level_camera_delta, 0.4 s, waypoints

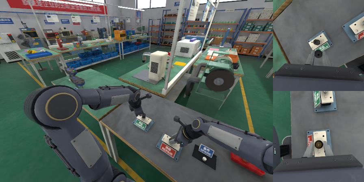R 218 580 330, -34 91 26, 61 0 80, 33. L 23 501 473, 21 93 31, 26 25 -93, 24. Base. Camera 666, 0 57 82, 100 0 0

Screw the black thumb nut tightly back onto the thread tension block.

R521459476500501500507 L504501497500500500492 B500500500
